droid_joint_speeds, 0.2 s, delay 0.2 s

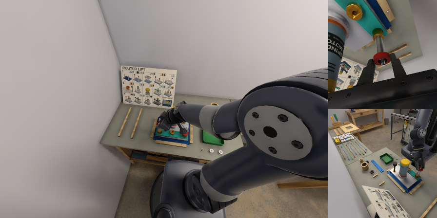R joints -28 12 123 49 30 96, 330 235 156, 16 50 -85, -95 31 0, 37. Torso joints 528. Base. Head 9 52. Camera 15 165 707, 61 9 -79, 15 -99 0

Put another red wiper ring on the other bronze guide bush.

[0.00, 0.42, 0.09, 1.04, -0.21, -1.14, 1.00, 0.000, 0.000, 0.000, 0.00, 0.00, 0.00]
